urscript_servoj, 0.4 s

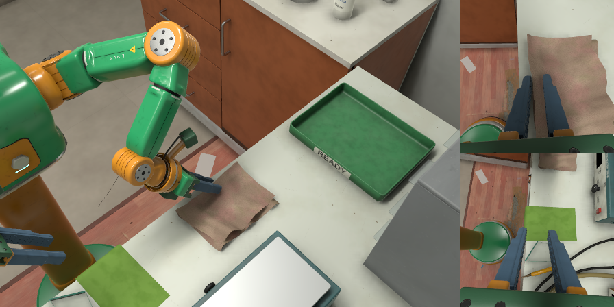R joints 127 44 -100 120 -55 58 -18, 304 -6 159, 8 53 -84, 100 -1 8, 30. L joints -56 138 38 128 -103 89 173, 321 307 22, 13 61 -78, 99 0 16, 16. Torso joints 785. Camera 698 3 802, -43 40 -81, 68 73 1
servoj([2.2155, 0.7633, -1.7505, 2.0995, -0.9569, 1.0175, -0.3084]) # right
rq_move(158) # right
servoj([-0.9824, 2.4107, 0.6668, 2.2419, -1.7946, 1.5587, 3.0165]) # left
rq_move(205) # left
set_torso([0.785])

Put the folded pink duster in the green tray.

servoj([-0.9837, 2.4123, 0.6673, 2.2439, -1.7930, 1.5586, 3.0195]) # left
rq_move(235) # left
